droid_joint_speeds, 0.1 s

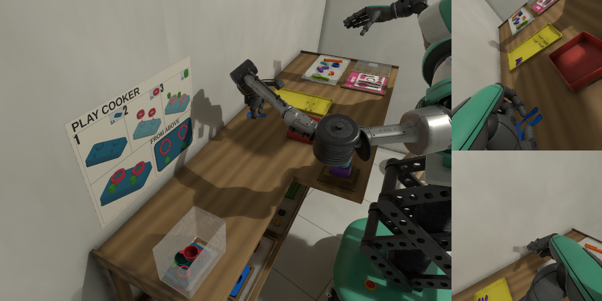R joints 8 59 54 143 68 -90 85, 430 -342 306, 60 48 -64, 69 -72 10, 96, tips 15 -12 123, 21 106 124, 4 106 125, -13 107 122, -28 104 102. L joints 92 38 -66 68 106 -81 -55, 614 150 102, -1 0 -100, -11 99 0, 6, tips 18 -32 106, 18 -61 108, 7 -45 65, -10 -43 57, -21 -41 52. Torso joints 165. Base. Camera 251 1022 650, 39 -70 -60, -87 -49 0

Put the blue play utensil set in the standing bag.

[0.00, 0.00, 0.00, 0.00, 0.00, 0.00, 0.00, 0.00, 0.000, 0.000, 0.000, 0.000, 0.000, 0.000, 0.000, 0.000, 0.000, 0.000, 0.000, 0.000, 0.000, 0.000, 0.000, 0.02, 0.38, 0.12, 0.39, -0.21, 0.31, 0.33, 1.00, 0.000, 0.000, 0.000, 0.000, 0.000, 0.000, 0.000, 0.000, 0.000, 0.000, 0.000, 0.000, 0.000, 0.000, 0.000, 0.000, 0.000, 0.000, 0.00]
